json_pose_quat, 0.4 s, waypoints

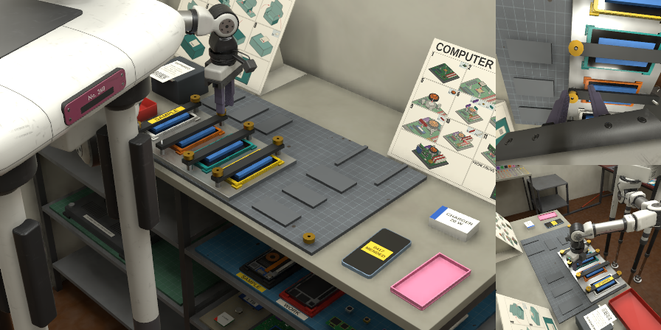R 762 60 946, 0 0 -100, -100 -3 0, 35. Base. Camera -774 -891 1929, 73 42 -54, 49 -87 -2
{"arm": {"position": [0.762, 0.060, 0.946], "rotation": [0.002, -0.719, 0.695, 0.001], "gripper": 0.035}, "base": [0.000, 0.000, 0.000]}

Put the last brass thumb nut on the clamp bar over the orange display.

{"arm": {"position": [0.671, -0.058, 0.947], "rotation": [-0.001, -0.795, 0.606, 0.001]}}
